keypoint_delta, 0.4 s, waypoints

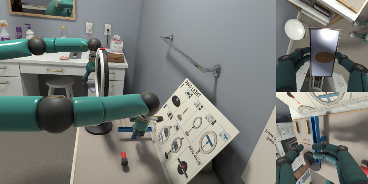R 59 534 716, -8 86 50, 15 50 -85, 28, tips 0 -59 145, 12 -14 125, -12 -14 125. L -194 515 1070, 1 100 -1, -83 0 -56, 64, tips 0 44 146, 12 -37 146, -12 -37 146. Base. Camera 1372, 5 44 90, 99 -12 0

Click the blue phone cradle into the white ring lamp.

R500539506500502497499498505t500502500i500500500m500500499 L500500500512499508488499492t500472494i500522495m500520496 B500500500
